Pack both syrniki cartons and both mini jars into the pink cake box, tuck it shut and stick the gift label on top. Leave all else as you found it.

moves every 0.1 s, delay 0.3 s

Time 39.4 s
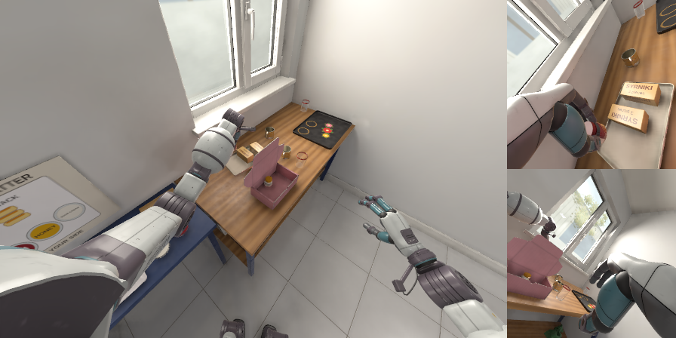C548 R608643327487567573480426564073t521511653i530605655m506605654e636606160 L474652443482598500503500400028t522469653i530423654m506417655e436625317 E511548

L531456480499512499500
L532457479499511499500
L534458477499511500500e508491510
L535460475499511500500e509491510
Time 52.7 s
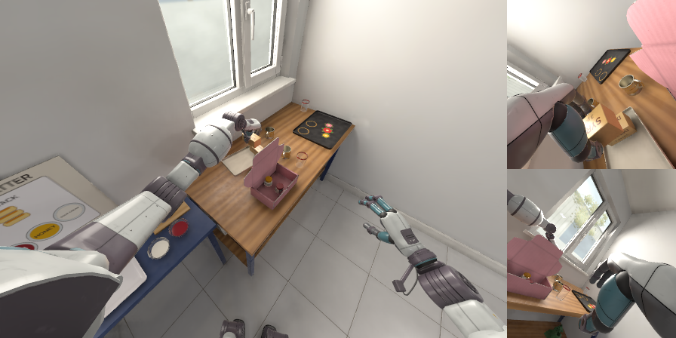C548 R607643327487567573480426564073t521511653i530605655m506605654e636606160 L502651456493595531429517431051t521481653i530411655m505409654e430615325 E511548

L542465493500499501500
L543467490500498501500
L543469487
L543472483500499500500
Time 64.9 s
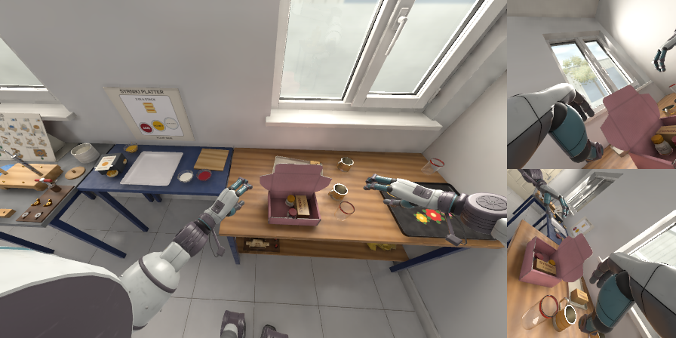C548 R624637346489585552424460550074t521511653i530605655m506605654e671560205 L491645348547558567467582453061t521483653i530402655m506401655e386639210 E511548

hold
R497505515499498499500e496525510
R492510531499496498500e491548521
R489515541498496498500e486559531
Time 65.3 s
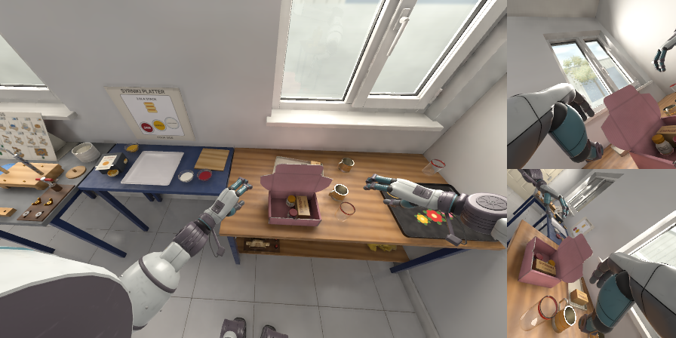C548 R625637346489585552423460550074t521511653i530605655m506605654e671560204 L491645348547558567467582453061t521483653i530402655m506401655e387639210 E511548

R489515545498496497500e483554539
R486517548498495497500
R484516550498495496500
R483518550498495496500
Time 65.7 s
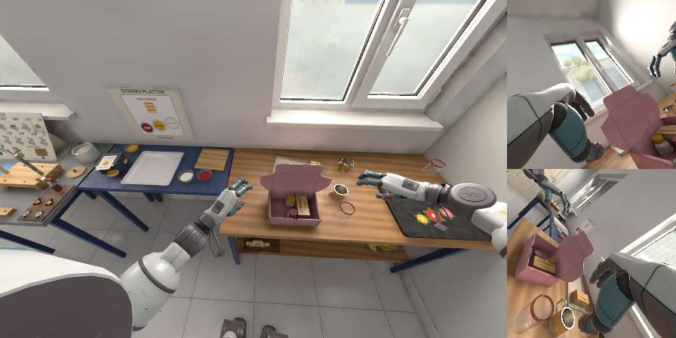C548 R621641358489586549420463547074t521511653i530605655m506605654e665582216 L491645347547558567467582453061t521483653i530402655m506401655e387639210 E511548

R483518550498495496500
R483520549498494496500
R483519549498494496500
R482520549498494496500
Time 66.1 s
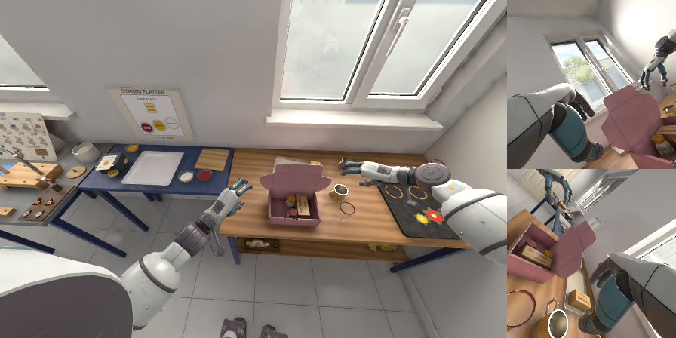C548 R614649380489588546415468541074t521511653i530605655m506605654e656597240 L491645348547558567467582453061t521483653i530402655m506401655e387639210 E511548

R481520548498495496500
R480520548498495496500
R481521548498495495500
R481521547498494495500
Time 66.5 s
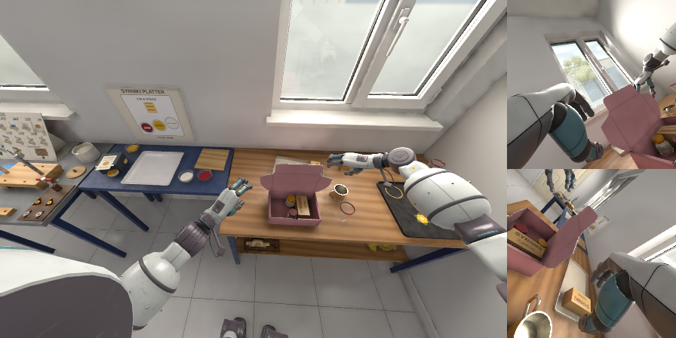C548 R607658401489590542410473534074t521511653i530605655m506605654e642603265 L491645348547558567467582453061t521483653i530402655m506401655e387639210 E511548

R481520543498495496500
R483517537498496496500
R490512524499498497500
R495506513500499498500
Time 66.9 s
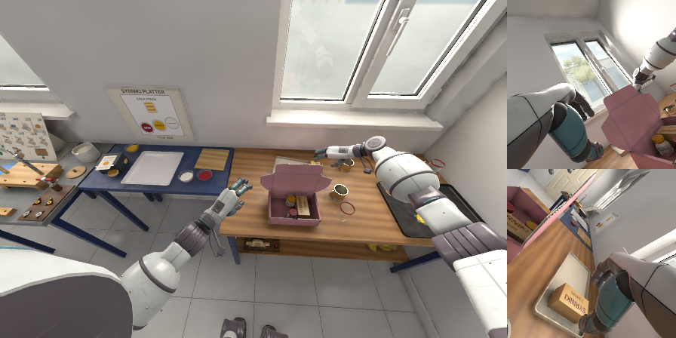C548 R598667420490592538406479526074t521511653i530605655m506605654e623602291 L491645348547558567467582453061t521483653i530402655m506401655e387639210 E511548

hold
R500500501500500499500
hold
hold
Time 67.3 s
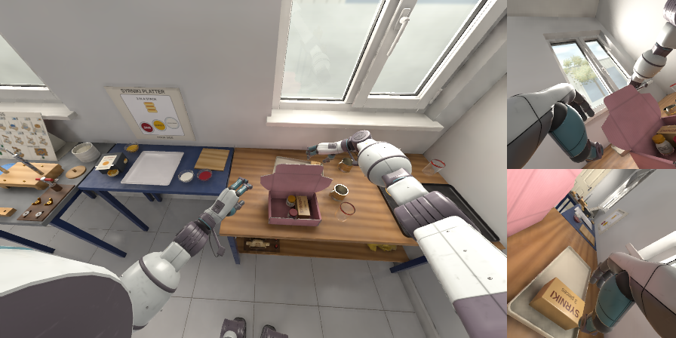C548 R594672429491593536404482523074t521511653i530605655m506605654e614599301 L492645348547558567467582453061t521483653i530402655m506401655e387639210 E511548

hold
R500502498
R501513490
R501525482
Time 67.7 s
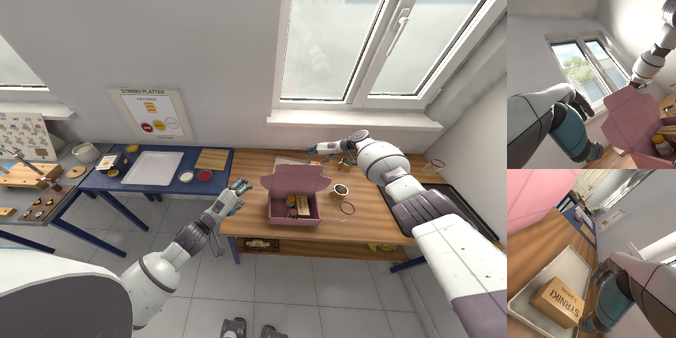C548 R594672430492593536404483523074t521511653i530605655m506605654e613599301 L491645348547558567467582453061t521483653i530402655m506401655e387639210 E511548

R501528484
R500524492
R498521497500499500500
R498521497
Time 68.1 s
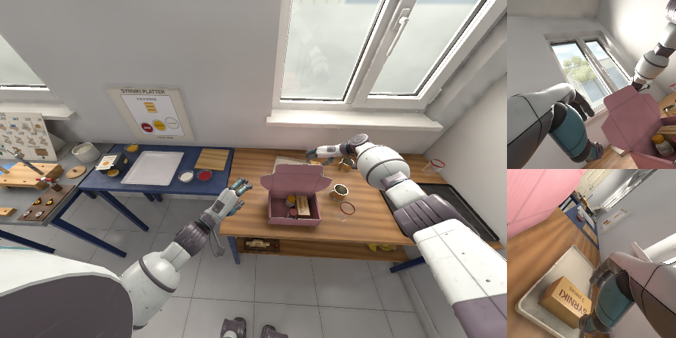C548 R594679425492593535404483523074t521511653i530605655m506605654e615603297 L491645348547558567467582453061t521483653i530402655m506401655e386639210 E511548

R499512498
R500504499
hold
hold
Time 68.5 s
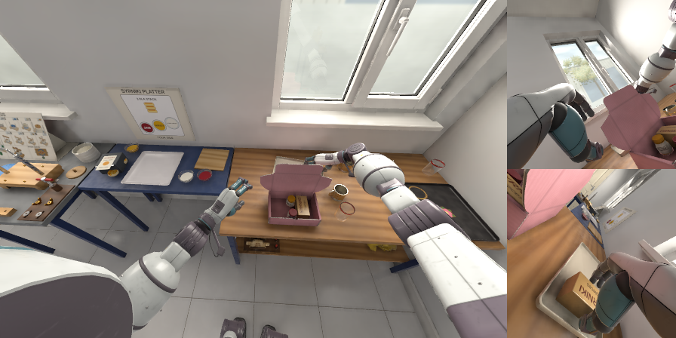C548 R594687423491593535404483522074t521511653i530605655m506605654e611605298 L491645348547558567467582453061t521483653i530402655m506401655e387639210 E511548

Rt500503500i500499500m500498500
Rt500506500i500496500m500495500
hold
Rt500505500i500496500m500495500
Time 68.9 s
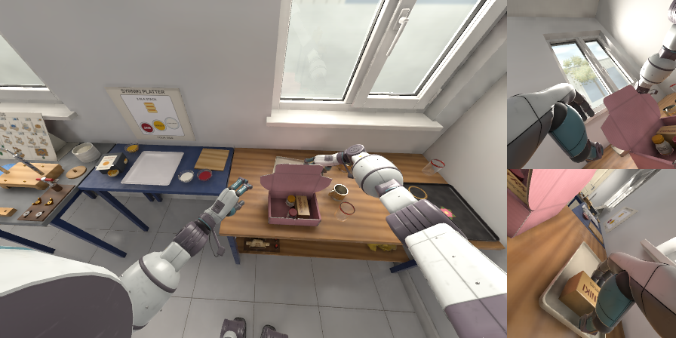C548 R594688423492593535404483522073t521511653i530605655m506605655e611605298 L491645348547558567467582453061t521483653i530402655m506401655e387639210 E511548

Rt500504500i500495500m500495500
Rt500499500i500495500m500495500
Ri500495500m500495500
R500500500i500495500m500495500
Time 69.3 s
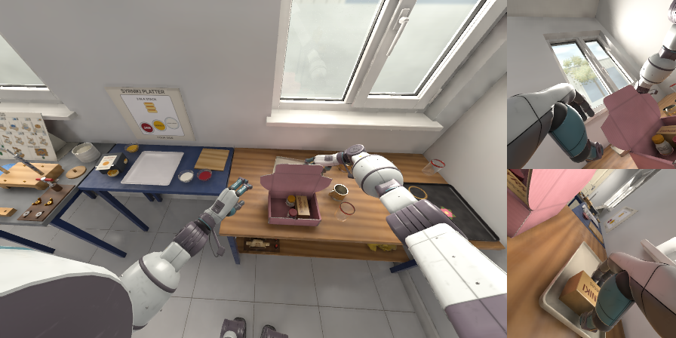C548 R594688423492593535404483522062t521517653i530600655m506599655e611605298 L491645348547558567467582453061t521483653i530402655m506401655e386639210 E511548

Ri500494500m500495500
Ri500494500m500495500
Ri500494500m500501500
Ri500494500
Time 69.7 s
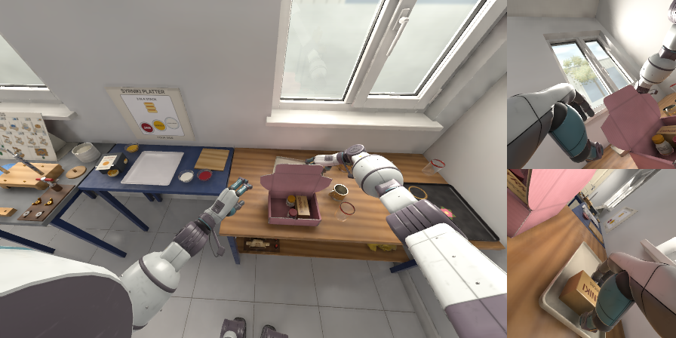C548 R594688423492593535404483522057t521515653i530593655m506593655e611605298 L491645348547558567467582453061t521483653i530402655m506401655e387639210 E511548

Rt501506499i500497499m500498499
Rt501515499i500493498m500494499
Rt502523497i500489497m500491498
Rt502523497i500486497
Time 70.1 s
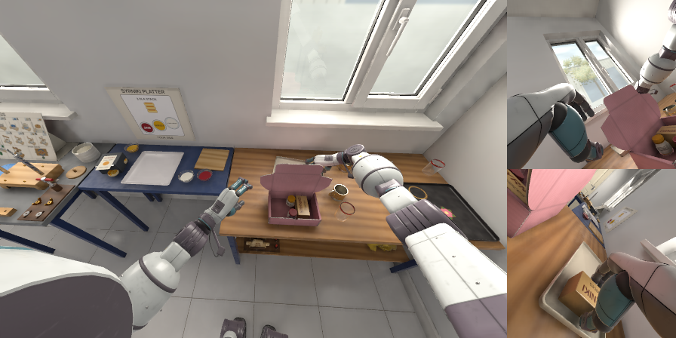C548 R594688423492593535404483522055t521515653i530589655m506593655e611605298 L491645348547558567467582453061t521483653i530402655m506401655e387639210 E511548

R500498500t502523497i500485497m500492498
R500493500
R500485500m500492498
R500470500
R500458499
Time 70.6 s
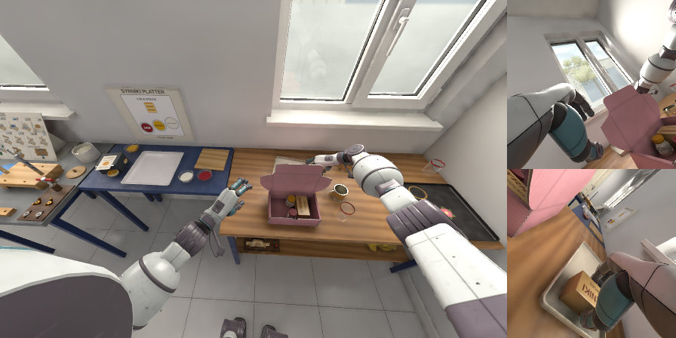C548 R594687423492593535404483522051t521518653i530588654m506590654e612605297 L491645348547558567467582453061t521483653i530402655m506401655e387639210 E511548

R501452497
R502452494
R505452485500499501500e529492480
R508451476
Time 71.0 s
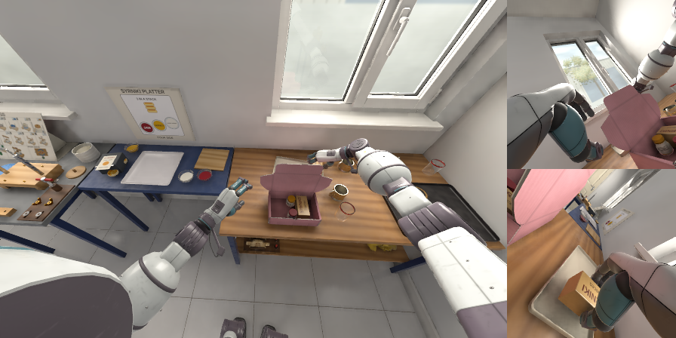C548 R594674423492593536404483522050t522518653i530588655m506590654e621601293 L491645348547557567467582453061t521483653i530402655m506401655e386639210 E511548

R510453469500499501500
R511453466500498501500
R511457462
R510461460499498501500
